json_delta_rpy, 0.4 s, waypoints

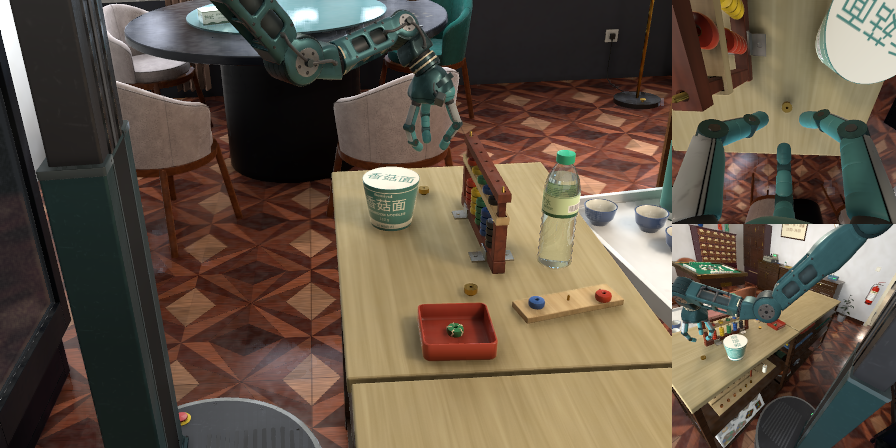R 535 216 931, 0 -1 -100, -86 51 0, 43, tips 0 -30 153, 26 15 152, -25 15 152. Base. Camera 222 -1224 1492, 6 89 -46, 100 -9 -4

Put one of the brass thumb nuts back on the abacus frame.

{"arm": {"position": {"x": -7.3, "y": 17.5, "z": -87.2}, "rotation": {"roll": 0.4, "pitch": 0.0, "yaw": 13.3}, "thumb": {"thumb_x": 0.0, "thumb_y": 0.5, "thumb_z": 0.0}, "index": {"index_x": -0.1, "index_y": 0.4, "index_z": -0.1}, "middle": {"middle_x": 0.1, "middle_y": 0.4, "middle_z": -0.1}}}
